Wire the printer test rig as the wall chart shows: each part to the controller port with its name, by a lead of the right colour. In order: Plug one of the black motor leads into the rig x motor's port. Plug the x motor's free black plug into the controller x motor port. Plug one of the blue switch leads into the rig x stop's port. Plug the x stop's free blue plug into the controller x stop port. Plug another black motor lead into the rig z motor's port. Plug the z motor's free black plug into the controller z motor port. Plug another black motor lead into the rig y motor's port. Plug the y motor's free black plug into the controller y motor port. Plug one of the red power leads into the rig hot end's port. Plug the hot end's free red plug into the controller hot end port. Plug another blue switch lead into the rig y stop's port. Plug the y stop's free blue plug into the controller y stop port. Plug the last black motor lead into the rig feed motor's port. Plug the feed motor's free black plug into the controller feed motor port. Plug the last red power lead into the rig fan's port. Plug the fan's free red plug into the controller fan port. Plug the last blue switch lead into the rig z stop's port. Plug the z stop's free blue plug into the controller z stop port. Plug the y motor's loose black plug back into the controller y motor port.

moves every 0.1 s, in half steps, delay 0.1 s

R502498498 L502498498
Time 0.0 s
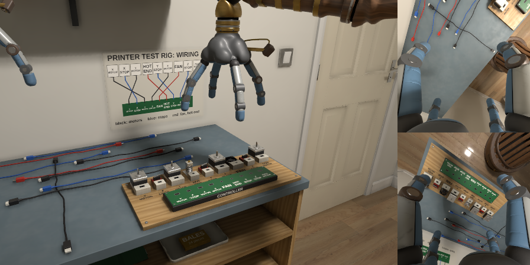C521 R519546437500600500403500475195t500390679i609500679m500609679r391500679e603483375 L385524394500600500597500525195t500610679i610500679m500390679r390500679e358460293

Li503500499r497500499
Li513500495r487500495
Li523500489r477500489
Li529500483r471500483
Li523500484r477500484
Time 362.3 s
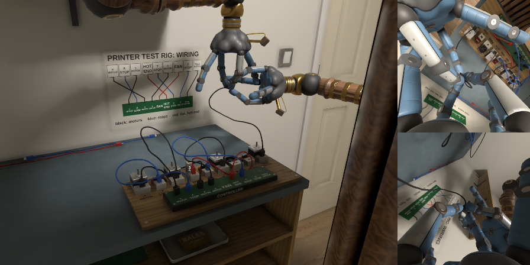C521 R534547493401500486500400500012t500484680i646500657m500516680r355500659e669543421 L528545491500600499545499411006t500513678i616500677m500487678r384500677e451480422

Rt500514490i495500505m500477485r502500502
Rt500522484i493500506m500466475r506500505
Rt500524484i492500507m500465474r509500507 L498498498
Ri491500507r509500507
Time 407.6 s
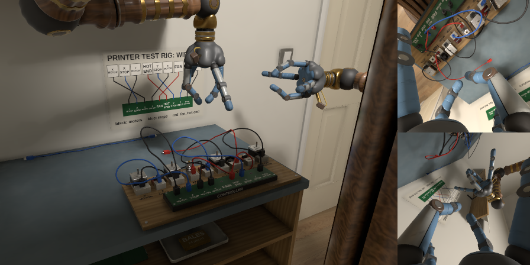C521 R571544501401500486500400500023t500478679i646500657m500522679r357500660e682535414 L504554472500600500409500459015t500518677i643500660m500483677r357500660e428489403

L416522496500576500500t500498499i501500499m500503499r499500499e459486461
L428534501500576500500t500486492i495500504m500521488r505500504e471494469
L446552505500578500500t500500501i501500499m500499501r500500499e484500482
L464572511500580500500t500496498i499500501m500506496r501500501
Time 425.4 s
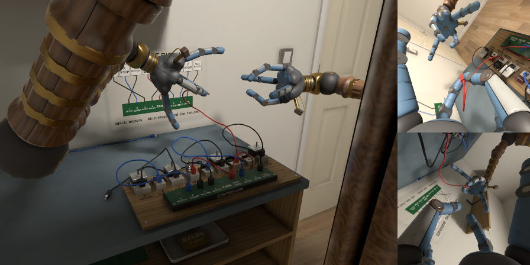C521 R552545491401501487499400500024t500478679i646500657m500522679r354500657e678540412 L505548474572563529531509405004t500512677i640500660m500488678r360500661e429536357

R528490511 L534506409485516568500
L542512385485516564500
L546516373485514560500e481440560
L548518373485514558500e499440580
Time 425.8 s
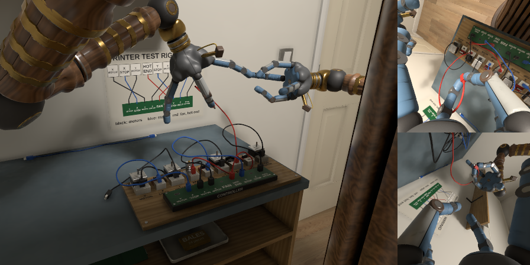C521 R556544493401500486500400500024t500478679i646500657m500522679r354500657e679538413 L511552454540590516517510402004t500512677i640500660m500488678r360500661e422524365

L548520373483514558500e520444600
R500498498 L546522377483514558500e544448617
L542534393485514552500e550430623
L534550411487512540500e548414615
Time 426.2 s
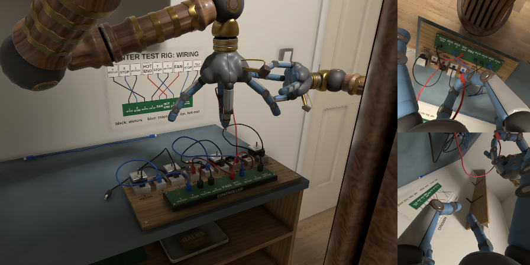C521 R555544493401500486500400500024t500478679i646500657m500522679r354500657e679539413 L520557427499600505504505400004t500512677i640500660m500488678r360500661e425512385

L519576444492506524500e532420583
L506600474494502508500e519456540
L498604492e506504502
L494594504e502530486
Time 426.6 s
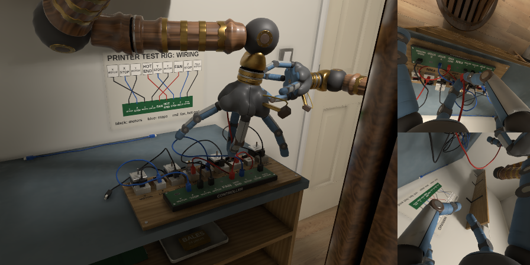C521 R556544493401500486500400500024t500478679i646500657m500522679r354500657e679538413 L523578418483598501500501400004t500512677i640500660m500488678r360500661e433498403

L486566524498500498500
L479536538
L481516536
L488506526
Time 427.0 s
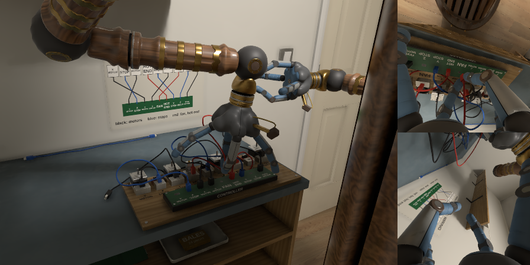C521 R556544493401500486500400500024t500478679i646500657m500522679r354500657e679539413 L519588425483599500500500400004t500512677i640500660m500488678r360500661e432501401

L492500514
hold
hold
hold
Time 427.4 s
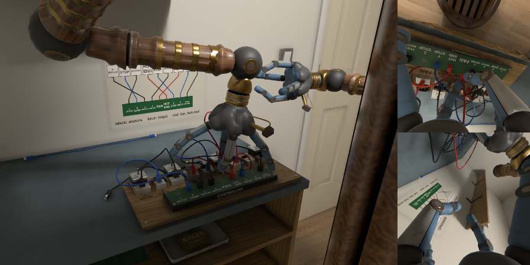C521 R555544493401500486500400500024t500478679i646500657m500522679r354500657e679539413 L518588427483599500500500400004t500512677i640500660m500488678r360500661e431500400

hold
L500514498
L502526498
L502524496
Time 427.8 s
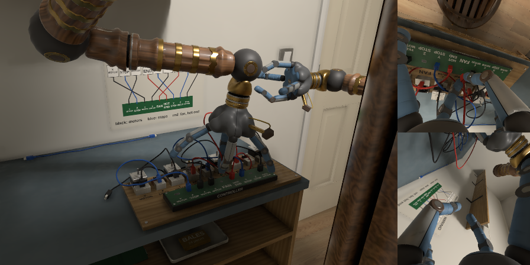C521 R555544493401500486500400500024t500478679i646500657m500522679r354500657e679539413 L519592427483599500500500400004t500512677i640500660m500488678r360500661e432502400

L500518496e502502500
L500514498
L498512498
L500510496
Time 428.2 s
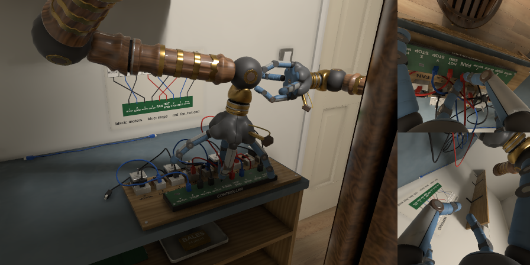C521 R556544493401500486500400500024t500478679i646500657m500522679r354500657e679538413 L519595427483599500500500400004t500512677i640500660m500488678r360500661e433503400

L500510496
hold
L498506498
hold
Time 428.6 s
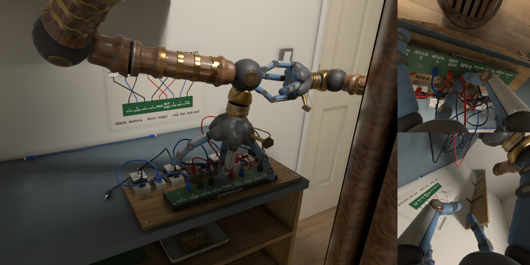C521 R556544493401500486500400500024t500478679i646500657m500522679r354500657e679538413 L519596427483599500500500400004t500512677i640500660m500488678r360500661e433503400

hold
hold
L498508496
L498512496
L498514498
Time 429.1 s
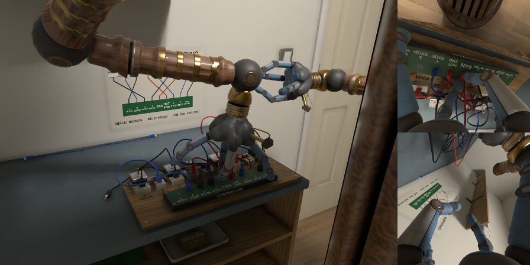C521 R556544493401500486500400500024t500478679i646500657m500522679r354500657e679538413 L519596427483599500500500400004t500512677i640500660m500488678r360500661e433503400

L498514498
hold
hold
L498502496t500484490i505500498m500532476r495500497
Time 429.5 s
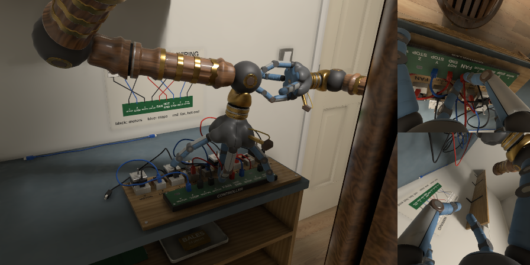C521 R556544493401500486500400500024t500478679i646500657m500522679r354500657e679538413 L519597427483599500500500400004t500512677i640500660m500488678r360500661e433504399

L500496496t500511502i502500500m500489501r497500499
L500496496t500513502i501500500m500487500
L500494496t500512502i501500499m500486501r500500501
L498486498t500505501m500489502r499500500
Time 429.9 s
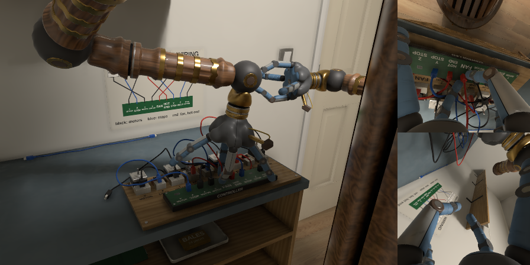C521 R555544493401500486500400500024t500478679i646500657m500522679r354500657e679538413 L519596427483599500500500400026t500524679i643500660m500478678r357500659e433504399

L500480498t500498500m500493502r497500498
L508472498m500497501
L516464498m500499501r499500499
L518458498500500494500t500499500m500504500e498484508
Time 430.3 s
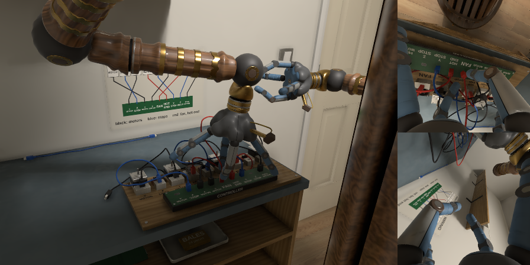C521 R555544493401500486500400500024t500478679i646500657m500522679r354500657e679538413 L521590427484599500500500400030t500522679i645500658m500473679r354500657e433502401

L516452496500500486500m500506500e480484492
L506448496500500480500e461486471
L498450496500500478500
L496470498500500484500
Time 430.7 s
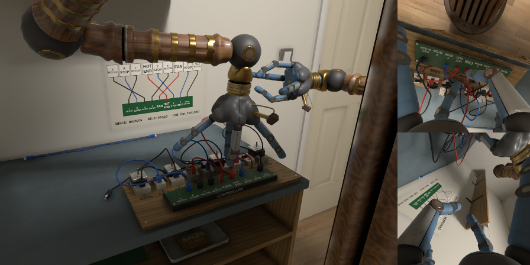C521 R556543493401500486500400500024t500478679i646500657m500522679r354500657e679538413 L523581427495600501500501400024t500522679i645500658m500478679r354500657e429500398

L498490498
hold
hold
hold
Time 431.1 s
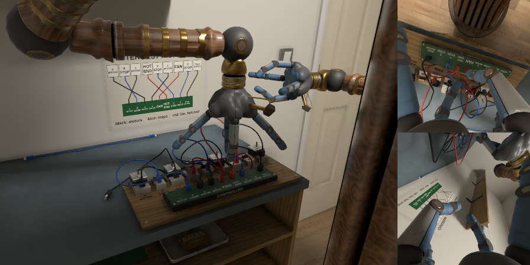C521 R556544493401500486500400500024t500478679i646500657m500522679r354500657e679538413 L523578427500600501500501400024t500522679i645500658m500478679r354500657e425499395

hold
Lt500501500i499500500m500499500
Li482500513r517500513
L498500498r518500513
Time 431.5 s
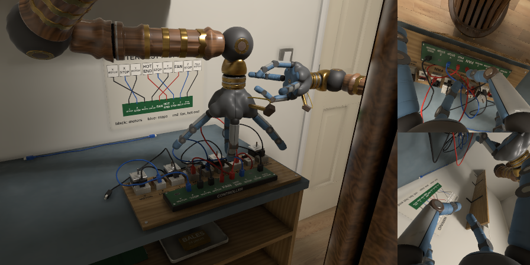C521 R555543493401500486500400500024t500478679i646500657m500522679r354500657e679538413 L523578427500600501500501400025t500522679i641500661m500478679r357500660e425499394

Li482500512r518500513
Li481500510r518500510
Li482500509r516500508
Li485500507
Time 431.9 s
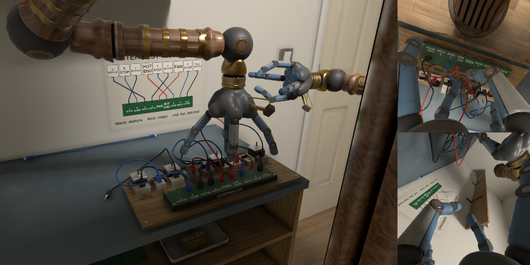C521 R556544493401500486500400500024t500478679i646500657m500522679r354500657e679538413 L523578427499600501500501400025t500523679i617500676m500478679r381500675e425499394

Li489500504r510500503
Li492500502r508500502
Li494500501r508500502
Li494500501r508500502
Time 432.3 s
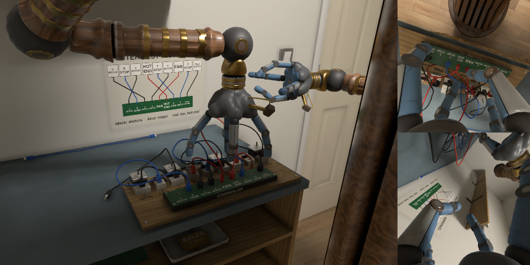C521 R555544493401500486500400500024t500478679i646500657m500522679r354500657e679538413 L523578427500600501500501400025t500523679i605500680m500478679r392500679e425499394

Li494500500r508500501
L500494498i494500500r507500501
L498472500i494500500r507500500
L494448504500504500500i493500500r507500500
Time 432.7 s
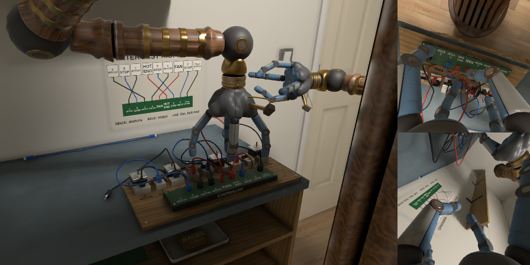C521 R555544493401500486500400500024t500478679i646500657m500522679r354500657e679538413 L523577427500600500500500400025t500523679i598500680m500478679r400500680e425499394

L488430518500518500500i493500500r507500500e490448516
L479424532500534500500i493500500r507500500
L473442544498554500500i493500499r507500499
L467466551498570500500i494500499r507500499
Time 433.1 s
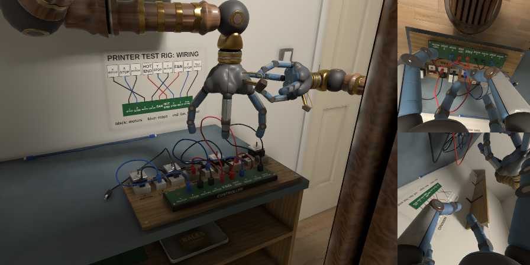C521 R556544493401500486500400500024t500478679i646500657m500522679r354500657e679538413 L519561434500600500474500403025t500523679i589500680m500477679r411500680e422485398

L465478555500574500500i494500499r507500499
L465482555500574500500e490450506
L463482553500576500500e496452508
L465480553502576500500e498460506
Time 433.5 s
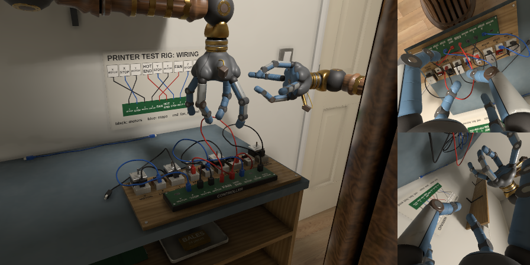C521 R555544493401500486500400500024t500478679i646500657m500522679r354500657e679538413 L512558446500600500430500428025t500523679i583500679m500477679r417500679e420477399

L465480553502574500500i499500500e498468504
L465480553502574500500e502472506
L467482551502572500500e504472508
L473484542502558500500e502476506
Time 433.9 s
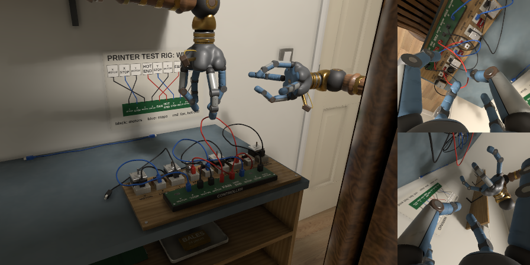C521 R555544493401500486500400500024t500478679i646500657m500522679r354500657e679538413 L505553458500600500402500478025t500523679i583500679m500477679r417500679e419469399

L479488530502542500500
L488492514500524500500
hold
hold
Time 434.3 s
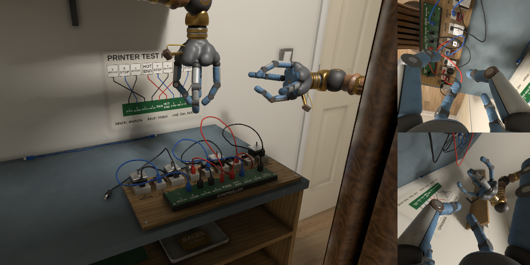C521 R555544493401500486500400500024t500478679i646500657m500522679r354500657e679539413 L501552464501600500400501506025t500523679i583500679m500477679r417500679e419465400

hold
hold
R516498506 L482502510506514504500t500495500i552500487m500505500r448500487
R536498517 L462506523510530508500t500492496i561500480m500512494r439500480
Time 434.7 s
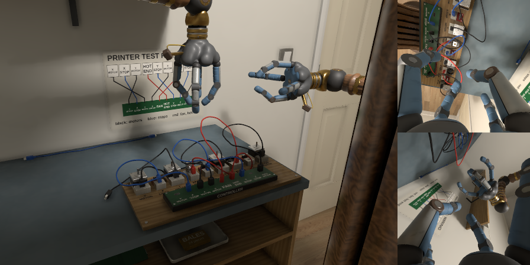C521 R556544493401500486500400500024t500478679i646500657m500522679r354500657e679539413 L501552464500600500400500507025t500522679i584500679m500478679r416500679e419465400

R561498529e512482512 L439510537516548512500t500498500i553500478m500503500r447500478
R581498537e516474518 L419518549520560516500t500495498i522500486m500508496r479500486
R589498542e516474522 L411540544516548514500t500486492i501500500m500520488r499500500
R587498542e514476524 L415562534512530508500t500499500i502500498m500501500r498500498
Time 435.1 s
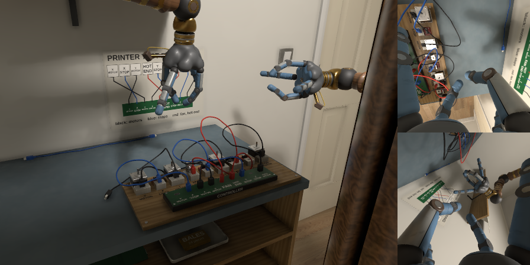C521 R574544502401500487500400500024t500478679i646500657m500522679r354500657e683534415 L483557475492599514412486545002t500512676i644500659m500490674r356500659e415463395

R567498533e508482522 L422582525506510502500t500495497i497500502m500509495r503500502
R544498521e504488518 L424592519500494498500t500507505i503500497m500489507r498500498
R518498508 L422590523492486498500m500491505r495500496
R504496500 L417578530486486498500r495500496
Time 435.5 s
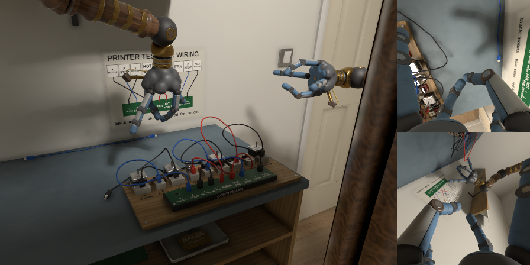C521 R584544508401500486500400500024t500478679i646500657m500522679r354500657e684531418 L466577481492599513412487546008t500515678i644500659m500487677r358500662e414474392

L423558537480488500500i502500499r495500496e535530535
L429538539476488502500e551522553
L435528541476490502500e561524559
L443528535480492502500e563526555
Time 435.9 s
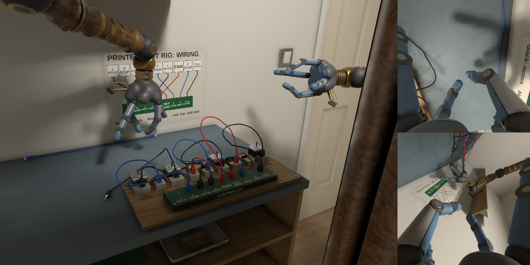C521 R585543508401500486500400500024t500478679i646500657m500522679r354500657e684531418 L452586489493600496409495541014t500517679i646500657m500483679r355500659e420478398

L451528529484492502500
L458528525484494502500
L470524515490496502500
L486520506496498502500
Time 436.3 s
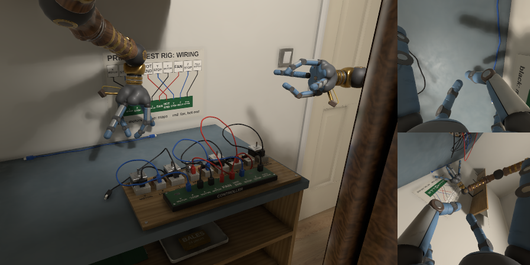C521 R584544508401500486500400500024t500478679i646500657m500522679r354500657e684531417 L441593495494598482407501536014t500517679i646500657m500483679r355500659e434485409

L494510500
hold
hold
hold
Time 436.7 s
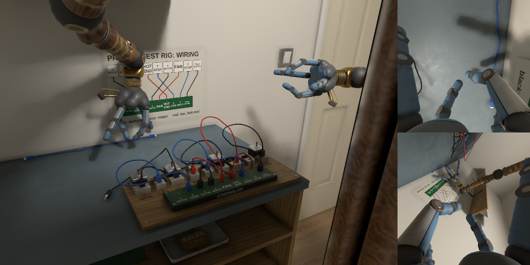C521 R585543508401500486500400500024t500478679i646500657m500522679r354500657e684531417 L440595496493598481407501536014t500517679i646500657m500483679r355500659e438487412

hold
L500514496
L500528496
L500528496
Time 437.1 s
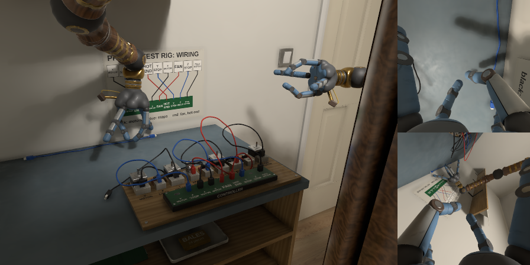C521 R585544508401500486500400500024t500478679i646500657m500522679r354500657e684531417 L440598496493598481407501536014t500517679i646500657m500483679r355500659e440489412

L498520498
L500514496
L500510494
L504504488
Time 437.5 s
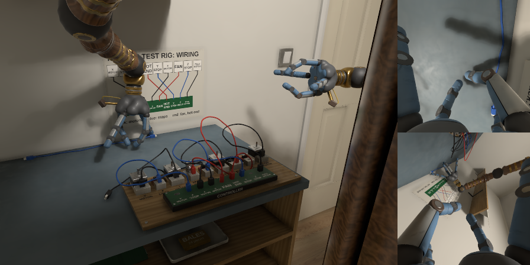C521 R585544508401500486500400500024t500478679i646500657m500522679r354500657e684531417 L440602496493598481407500536014t500517679i646500657m500483679r355500659e441491412

L508500478
L515498466e476492488
L519498456e468490481
L523498450e466494477
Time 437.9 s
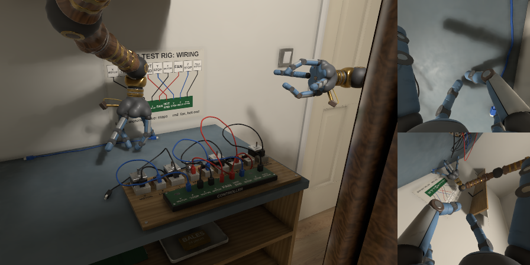C521 R585544508401500486500400500024t500478679i646500657m500522679r354500657e684531417 L443603489492598481407500536014t500517679i646500657m500483679r355500659e434490408

L523498450
L521498452
L521498454
L517498462
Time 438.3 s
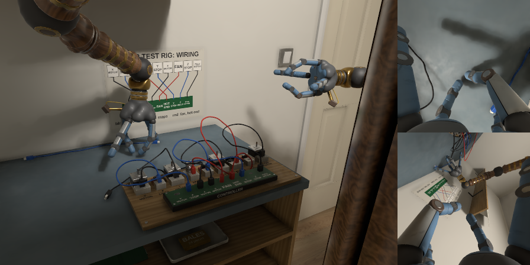C521 R585543508401500486500400500024t500478679i646500657m500522679r354500657e684531417 L448603479492598482407500536014t500517679i646500657m500483679r355500659e426489401

L510496474
L502486490
L498474502500498500500e502486508
L496472506502486500500e498486502
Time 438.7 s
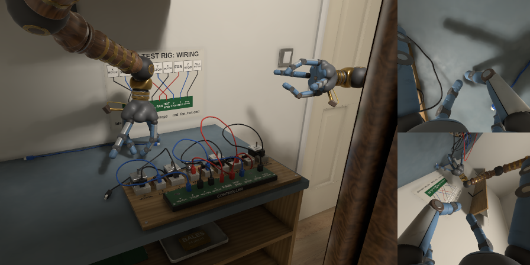C521 R585543508401500486500400500024t500478679i646500657m500522679r354500657e684531418 L450601477493598481407500536014t500517679i646500657m500483679r355500659e424488399

L496476508508470498500e492492496
L494470514514450498500
R498498496 L490458520520434500500
L494458522520426500500e476494476
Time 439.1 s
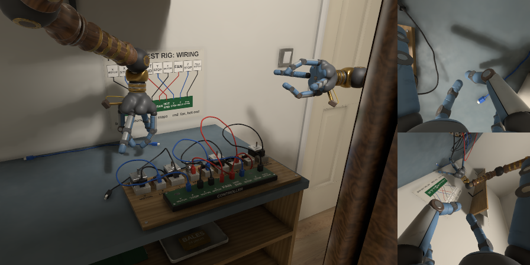C521 R584544508401500486500400500024t500478679i646500657m500522679r354500657e684531417 L449593481498599490400498500014t500517679i646500657m500483679r355500659e419484395

L500460524520422500500e482492484
L511472530514420500500e500498502
L525484536508420500500e520506520
L535494539504420500500e533510535
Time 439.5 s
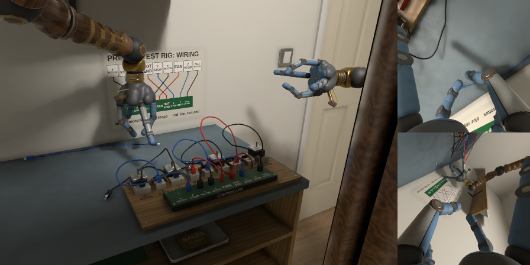C521 R584544508401500486500400500024t500478679i646500657m500522679r354500657e684531418 L451587488500600500419500442014t500517679i646500657m500483679r355500659e418483395

L537498541502420500500
L537500539500420500500
L533504537500420500500e547516541
L521510538502420500500e547514539
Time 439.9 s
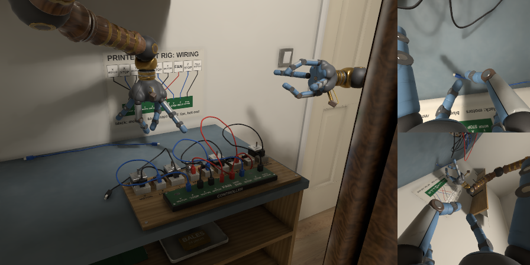C521 R585544508401500486500400500024t500478679i646500657m500522679r354500657e684531418 L459587498500600500469499405014t500517679i646500657m500483679r355500659e427486403

L513518536502420500500e547520535
L509522534502422500500e547522531
L505520532502426500500e547520531
L504514524502442500500
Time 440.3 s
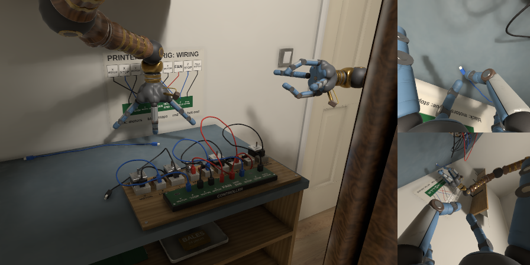C521 R584544508401500486500400500024t500478679i646500657m500522679r354500657e684531417 L462592506500600499529499404014t500517679i646500657m500483679r355500659e437490410

L504510514502462502500
L500504506502482502500
hold
hold
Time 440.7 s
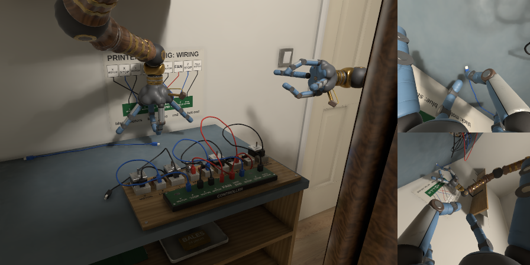C521 R585544508401500486500400500024t500478679i646500657m500522679r354500657e684531417 L462594509499600499546500411014t500517679i646500657m500483679r355500659e440492411

hold
L496502494500518500500t500504500m500496500
L492508492500538500500
L490512492500550500500
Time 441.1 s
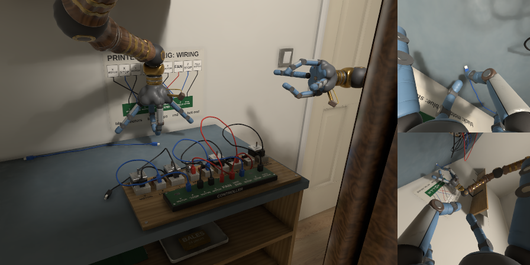C521 R585544508401500486500400500024t500478679i646500657m500522679r354500657e684531417 L462594508499600500537500407018t500519679i646500657m500482679r355500659e440492411

L488514490500556500500e504504502
L488514490500552500500e504502502
L492512492500542500500e506506500
L496522494500524500500e516516504
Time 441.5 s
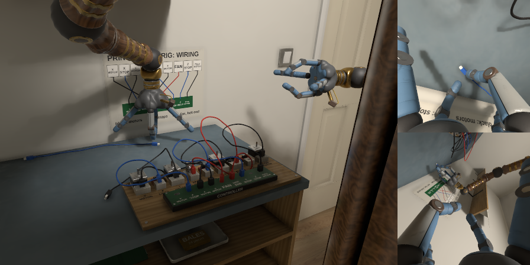C521 R584544508401500486500400500024t500478679i646500657m500522679r354500657e684531417 L459598507499600500494500400022t500521679i646500657m500479679r355500659e439493410

L498532496e522520504
L500528496e522518506
L500520498e518512504
L500512498502500500500e514508506
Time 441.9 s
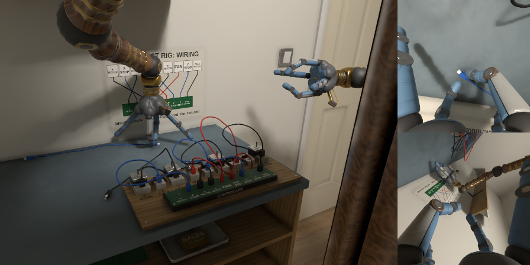C521 R585544508401500486500400500024t500478679i646500657m500522679r354500657e684531417 L459604507499600500491500400022t500521679i646500657m500479679r355500659e441496410

L500508496
hold
hold
hold
Lt500495500m500505500
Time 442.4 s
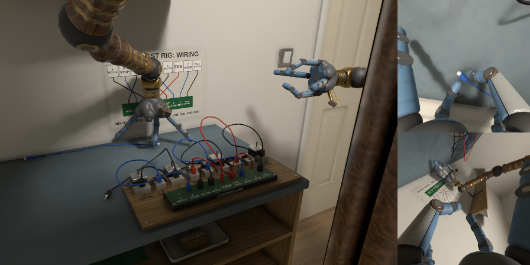C521 R585544508401500486500400500024t500478679i646500657m500522679r354500657e684531417 L459605507499600500491500400021t500520679i646500657m500479679r355500659e441497410

hold
Lt500495500m500505500
Lt500495500m500505500
Lt500495500m500505500
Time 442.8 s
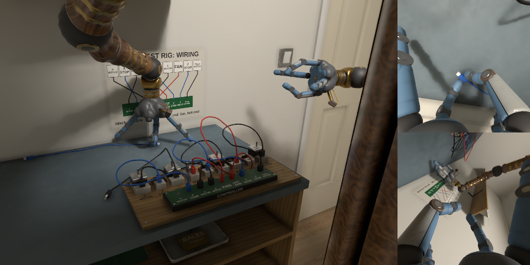C521 R584544508401500486500400500024t500478679i646500657m500522679r354500657e684531418 L459605507499600500491500400010t500515679i646500657m500485679r355500659e441497410

L498502496t500495500m500505500
Lt500497498m500505497r499500499
Lt500494495i497500503m500510493r502500502
Lt500490493i493500506m500515490r506500505
